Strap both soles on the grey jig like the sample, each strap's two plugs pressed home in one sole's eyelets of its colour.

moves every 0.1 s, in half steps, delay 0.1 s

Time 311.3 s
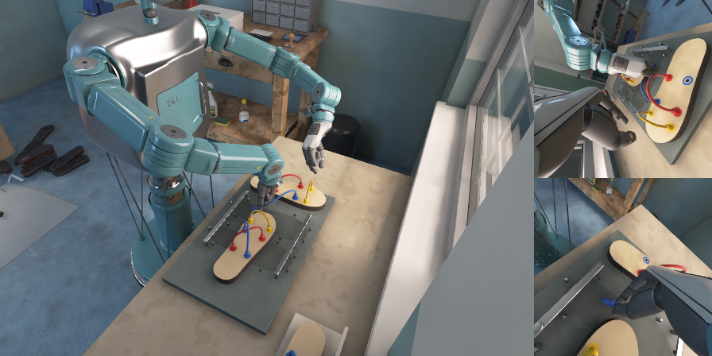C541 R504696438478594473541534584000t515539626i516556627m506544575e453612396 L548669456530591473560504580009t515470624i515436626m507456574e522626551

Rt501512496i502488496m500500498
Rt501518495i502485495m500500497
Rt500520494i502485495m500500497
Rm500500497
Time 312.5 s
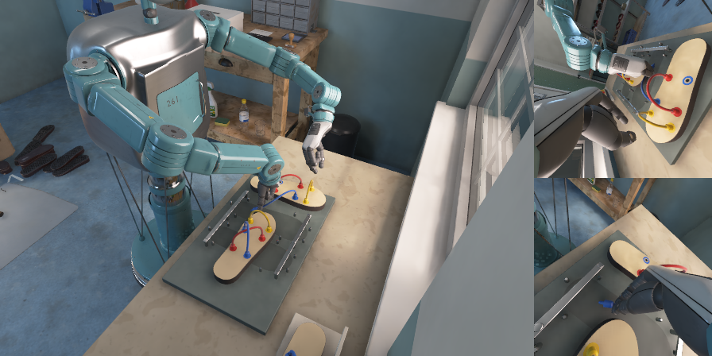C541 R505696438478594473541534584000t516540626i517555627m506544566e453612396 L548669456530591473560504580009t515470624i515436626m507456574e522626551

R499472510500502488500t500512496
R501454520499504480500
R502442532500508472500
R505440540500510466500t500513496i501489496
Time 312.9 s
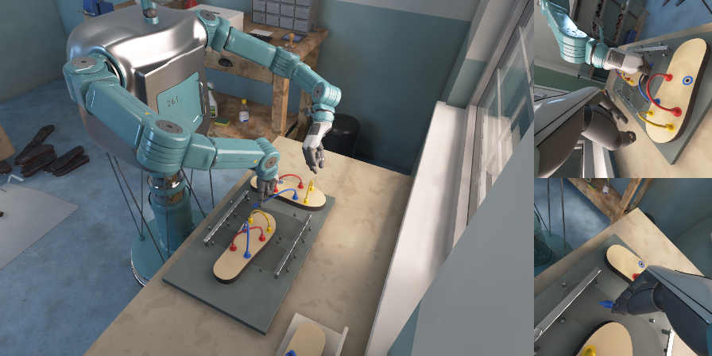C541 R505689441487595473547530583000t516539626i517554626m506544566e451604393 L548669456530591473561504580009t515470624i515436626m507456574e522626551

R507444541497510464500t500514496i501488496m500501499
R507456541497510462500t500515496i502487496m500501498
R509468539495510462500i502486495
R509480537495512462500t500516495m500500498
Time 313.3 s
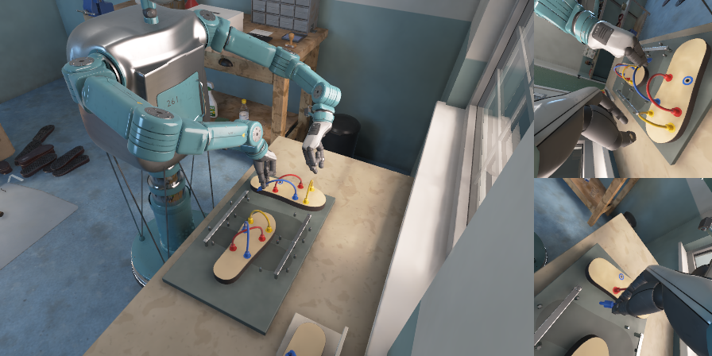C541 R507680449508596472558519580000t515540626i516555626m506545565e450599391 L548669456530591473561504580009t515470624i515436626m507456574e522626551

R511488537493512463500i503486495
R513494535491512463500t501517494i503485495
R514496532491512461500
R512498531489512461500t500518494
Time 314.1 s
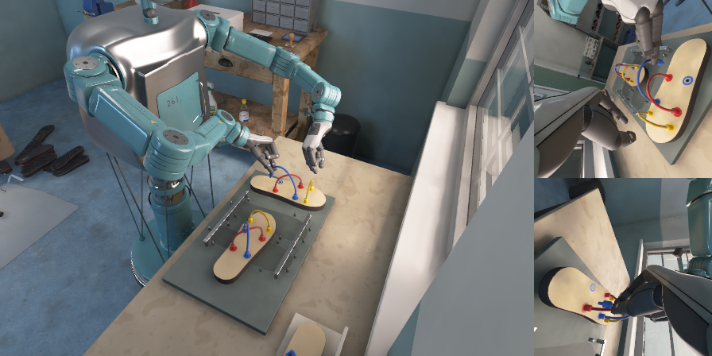C541 R513676463551573455573491568000t516539626i517553626m506544563e455620402 L548669456530591473560504580009t515470624i515436626m507456574e522626551

R526524533487520474500
R526534527492520485500t500514496m500500502
R520542518495516495500t500513496
R511536509498510498500m500500501
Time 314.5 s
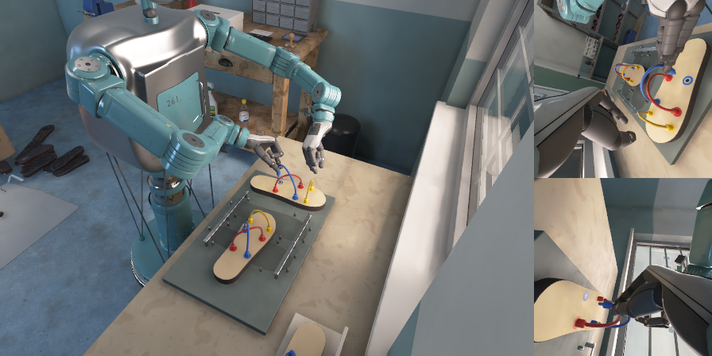C541 R518681468554561442580484558000t516538626i517553626m506544565e458630415 L548669456530591473560504580009t515470624i515436626m507456574e522626551

R504524501500506500500e502510518
hold
R500502500t500513497
Rm500500501
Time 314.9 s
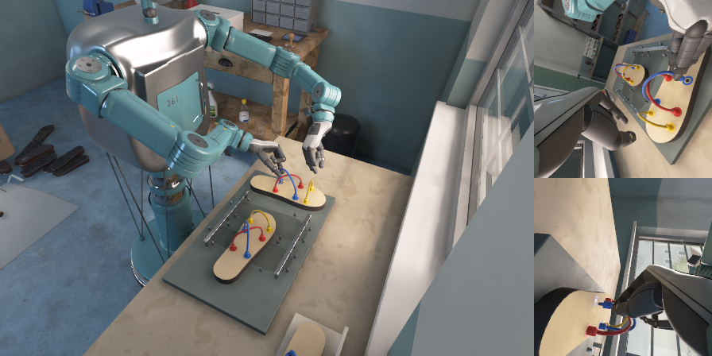C541 R519685468552561440582484555000t516538626i517553626m506544566e459631418 L548669456530591473561504580009t515470624i515436626m507456574e522625551

hold
hold
hold
R498500502502500500500
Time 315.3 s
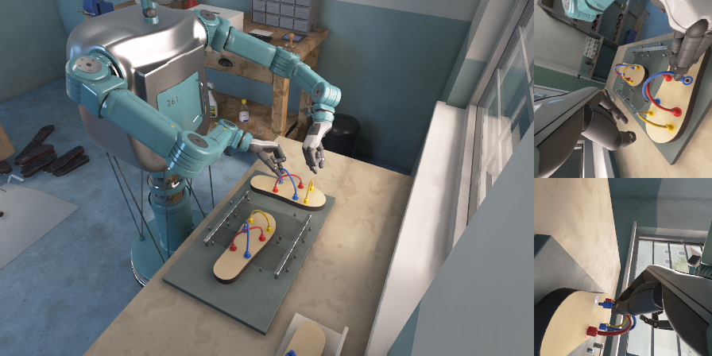C541 R519685469552561440582484555000t516539626i517554626m506544567e459631418 L548669456530591473560504580009t515470624i515436626m507456574e522626551

R497500504506500501500
R497500504506500501500
R498500502506500499500
hold
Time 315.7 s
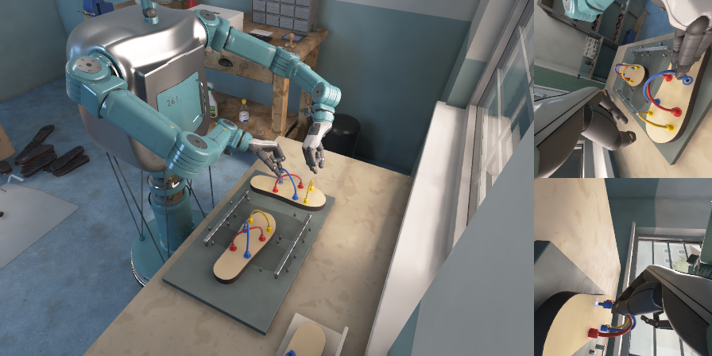C541 R519685469552563442582482554000t516539626i517554626m506544567e458632417 L548669456530591473561504580009t515470624i515436626m507456574e522626551

hold
hold
R498500500502500498500
R494500501
R494502501502500498500
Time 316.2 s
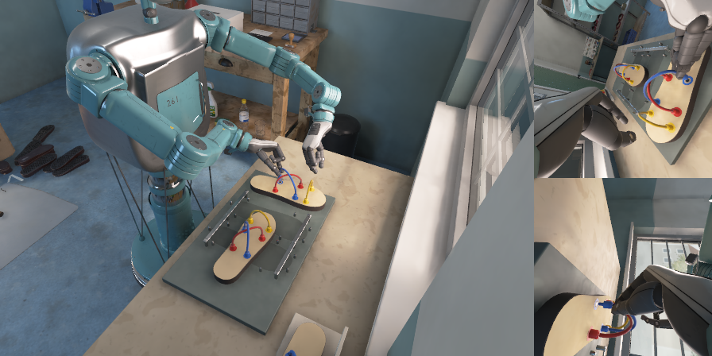C541 R518685470552564443582481554000t516539626i517554626m506544567e458632417 L548669456530591473560504580009t515470624i515436626m507456574e522626551

hold
hold
hold
R504498498502500502500
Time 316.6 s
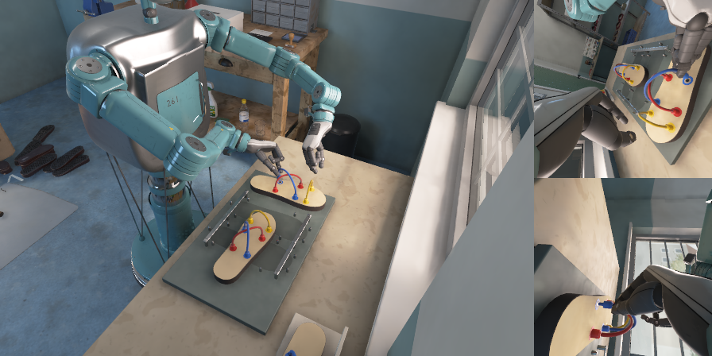C541 R518685470553564444582480554000t516539626i517554626m506544567e457633416 L548669456530591473560504580009t515470624i515436626m507456574e522626551

R507498495
R507498495
R506500497500500502500
hold
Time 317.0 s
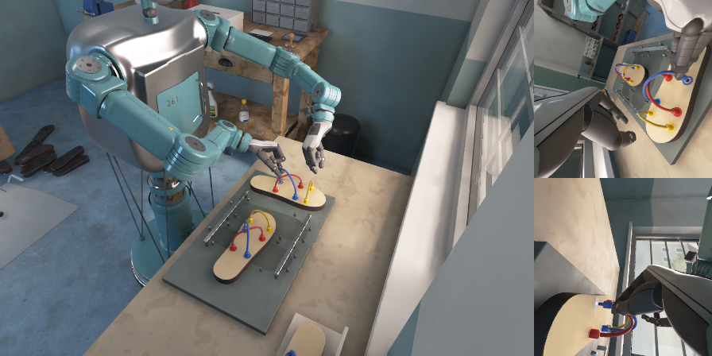C541 R519685469552565445582480554000t516539626i517554626m506544567e457632416 L548669456530591473560504580009t515470624i515436626m507456574e522626551

hold
hold
R500502500
R502506500
R502508500
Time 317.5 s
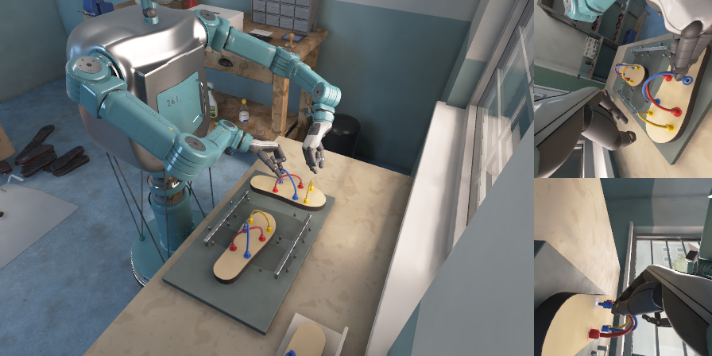C541 R519685469552565445582480554000t516539626i517554626m506544567e457632416 L548669456530591473560504580009t515470624i515436626m507456574e522626551

R500508500
R498508500
R498508500
Rt500513496i501489497
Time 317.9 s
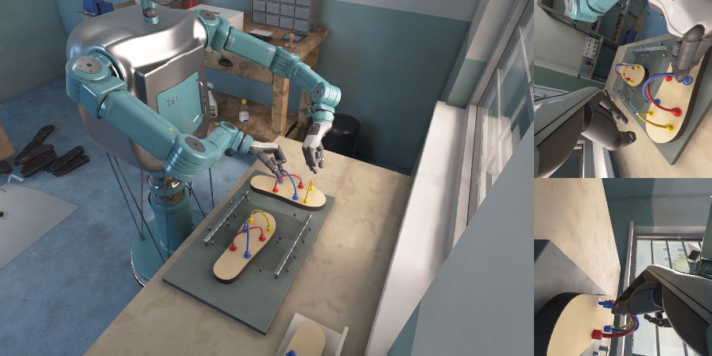C541 R519687469552565444582480554000t516539626i517554626m506544567e457633416 L548669456530591473561504580009t515470624i515436626m507456574e522625551

Rt500515496i501488496m500500499
Rt500515495i502487495m500500498
Rt501516495i503485495m500500497
Rt501516495i503483495
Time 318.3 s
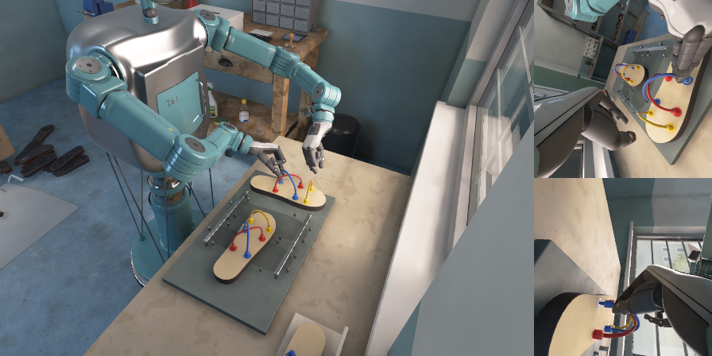C541 R519687469552565444582480554000t515541626i516555627m506545565e457633416 L548669456530591473560504580009t515470624i515436626m507456574e522626551

Rt501517495m500500498
hold
hold
hold
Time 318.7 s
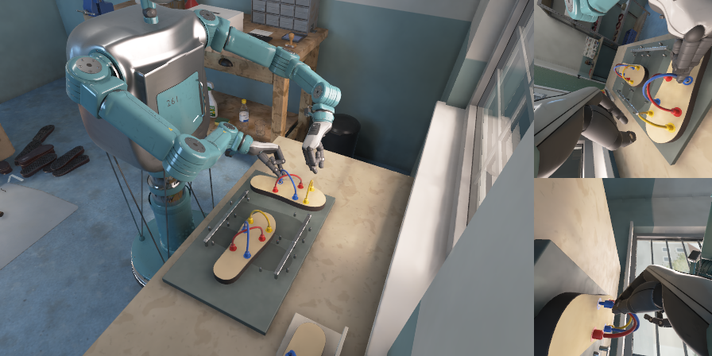C541 R519687469552565444582480554000t515541626i517555626m506545563e457633416 L548669456530591473560504580009t515470624i515436626m507456574e522626551

R500502500
R500498500
R502496498
Rt501515495i502485495
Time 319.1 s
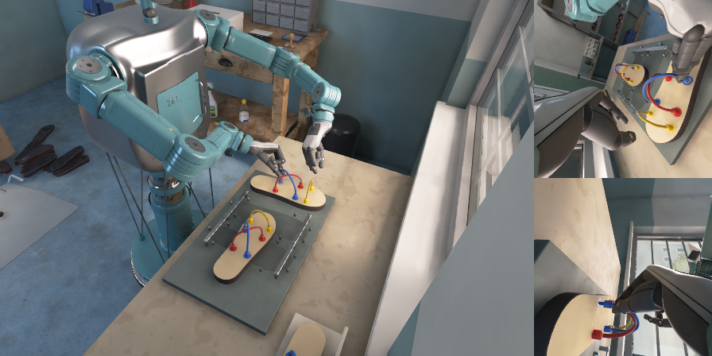C541 R519687469552565445582480554000t515541626i517555626m506545563e457633416 L548669456530591473560504580009t515470624i515436626m507456574e522626551

R502498498t500512496i501488496
Rt500511497i501490497m500500501
Rm500500502
Rm500500503
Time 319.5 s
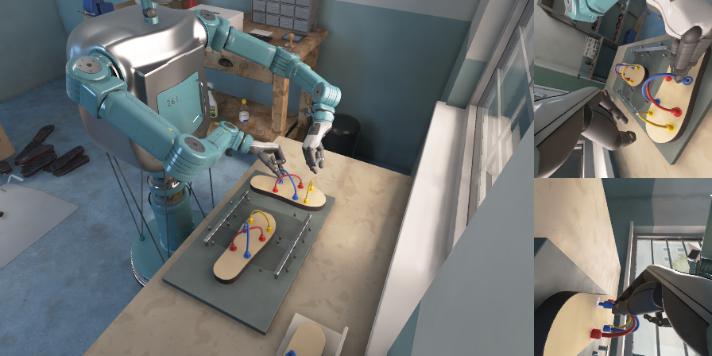C541 R520686468552565445582480554000t515540626i517554626m506544564e457633416 L548669456530591473560504580009t515470624i515436626m507456574e522625551

hold
hold
R498498502
hold
hold
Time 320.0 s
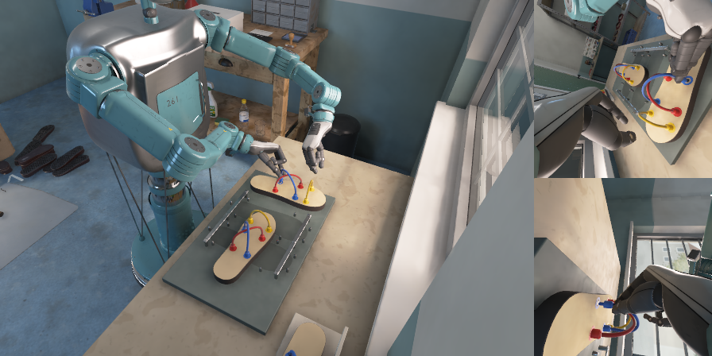C541 R520686468552565444582480554000t515540626i517555626m506545566e457633416 L548669456530591473560504580009t515470624i515436626m507456574e522625551

R498500502
hold
hold
hold
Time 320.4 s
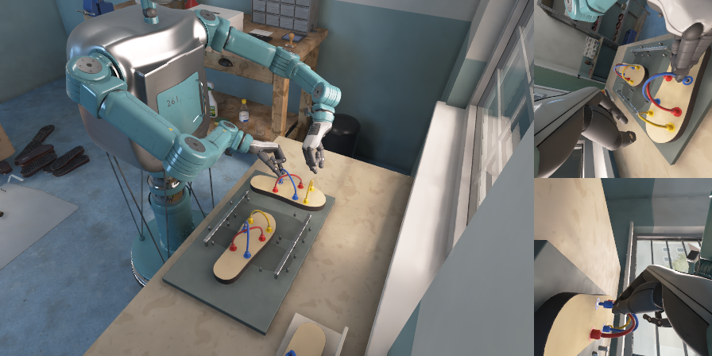C541 R519686469552565445582480554000t515540626i517555626m506545566e457633416 L548669456530591473560504580009t515470624i515436626m507456574e522626551

R500502500
R500504500
R500506500
hold
R500504500
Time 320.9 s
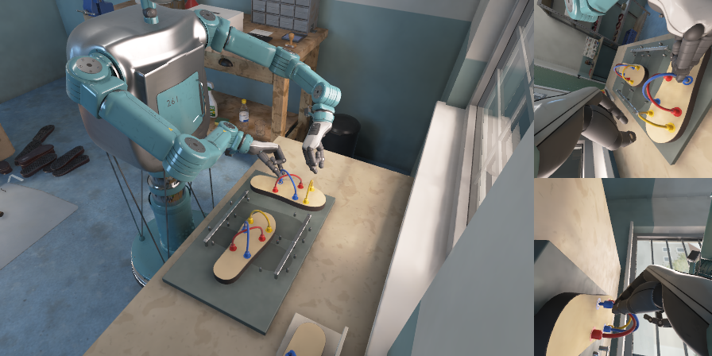C541 R519687469552565444582480554000t515540626i517555626m506545566e457633416 L548669456530591473560504580009t515470624i515436626m507456574e522626551

R498506500
hold
Ri501489497
Rt501513496i502488496
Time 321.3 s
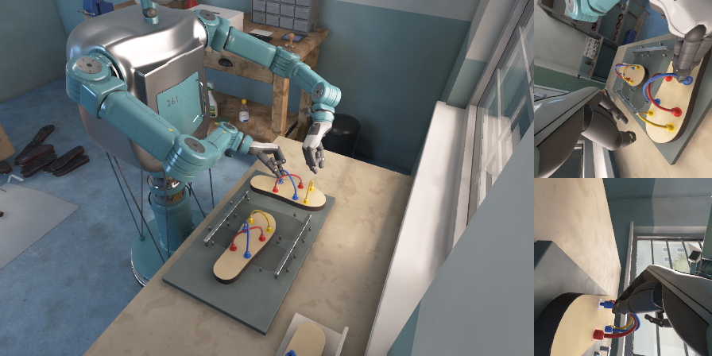C541 R519687469552565445582480554000t515540626i516555626m506545566e457633416 L548669456530591473560504580009t515470624i515436626m507456574e522625551

Rt501514496i502487496m500500499
Rt501514495i502485495m500500498
Rt501515495i502484494
Rt501517494i503483494m500500498
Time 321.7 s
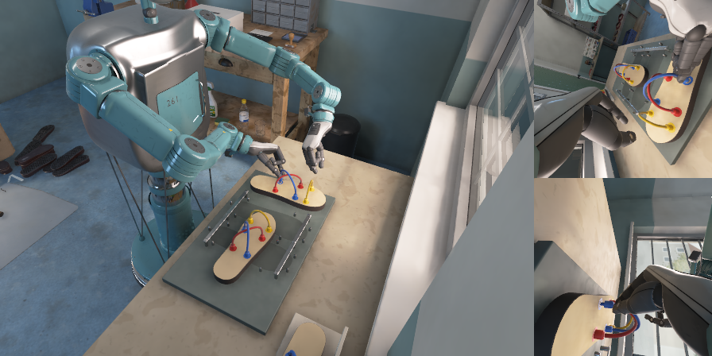C541 R519687469552565445582480554000t515541626i516555627m506545565e457633416 L548669456530591473560504580009t515470624i515436626m507456574e522626551

hold
R502502500502500502500t501518494i503481493
R502502498509500509500t502523491i504476490e500490488
R501502494518500516500t502524491
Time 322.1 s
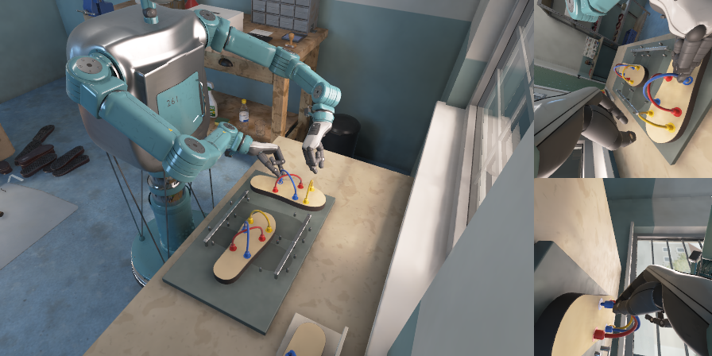C541 R519687469551566445582480554000t515541626i516555627m506545563e457633415 L548669456530591473560504580009t515470624i515436626m507456574e522626551

R501502492523500521500
R501504492523500523500i504476490
R501508494523500521500
R503508496523500521500m500501499
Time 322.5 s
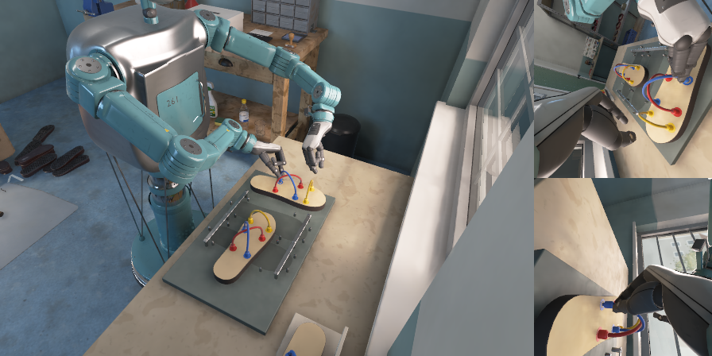C541 R519688468542579455584484551000t516542626i517555627m506545563e456631411 L548669456530591473560504580009t515470624i515436626m507456574e522626551

R503510494523500523500e495484478
R501514494523500521500e495486480
R499518494516500514500
R498522496t502521492i504477491
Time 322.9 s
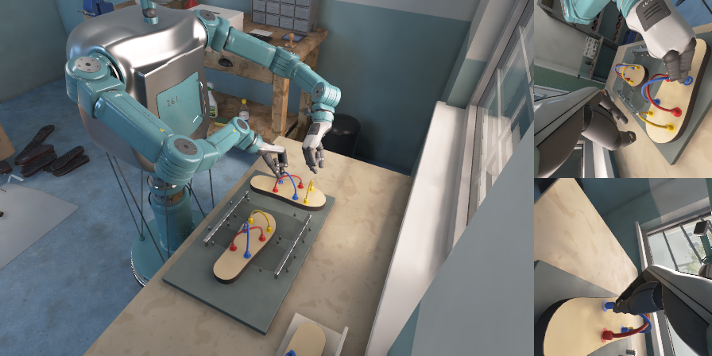C541 R519689468530591470586488549000t515543625i516555627m506545562e454627406 L547669456530591473560504580009t515470624i515436626m507456574e522626551

Rt502516495i503482494m500499501
R500516498t501511497i502487496m500499502
Rt501511497m500499504
Rm500499504
